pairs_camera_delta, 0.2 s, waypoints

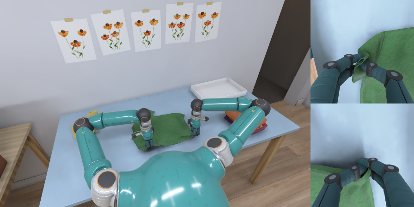R 247 195 1056, 6 79 61, 19 59 -79, 0, tips 0 1 140, 12 0 143, -12 8 147. L -38 246 961, 8 80 60, -31 -55 78, 0, tips 0 3 140, 12 -6 144, -12 -7 145. Base. Camera 843, -6 -80 -60

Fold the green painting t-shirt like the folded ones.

R: position x=+0 y=-4 z=+1 rotation rx=-1.1 ry=+0.6 rz=+0.1 thumb thumb_x=+0 thumb_y=+20 thumb_z=-13 index index_x=+0 index_y=-15 index_z=-9 middle middle_x=+0 middle_y=-25 middle_z=-14 | L: position x=-3 y=-19 z=+3 rotation rx=-0.5 ry=+1.1 rz=+0.3 thumb thumb_x=+0 thumb_y=-20 thumb_z=-13 index index_x=+0 index_y=+19 index_z=-10 middle middle_x=+0 middle_y=+20 middle_z=-11 | base forward=+0 left=+0 turn_left=+0.0
